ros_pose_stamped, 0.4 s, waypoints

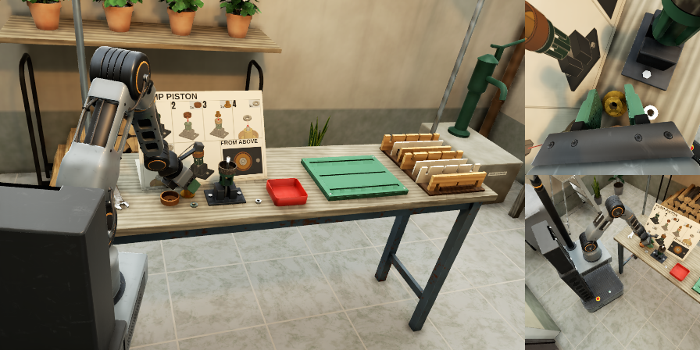R 530 -166 38, 46 -46 -76, -70 -71 0, 38. Base. Camera -586 -261 778, 85 -10 -52, -4 -99 12
pose: {position: {x: 0.5304, y: -0.1658, z: 0.0384}, orientation: {x: 0.868, y: -0.356, z: 0.319, w: 0.132}}
gripper: {position: 0.0378}
base: {forward: 0.0000, left: 0.0000, turn_left: 0.000}

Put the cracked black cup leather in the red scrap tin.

pose: {position: {x: 0.5305, y: -0.1898, z: 0.1249}, orientation: {x: 0.857, y: -0.379, z: 0.319, w: 0.142}}
gripper: {position: 0.0718}
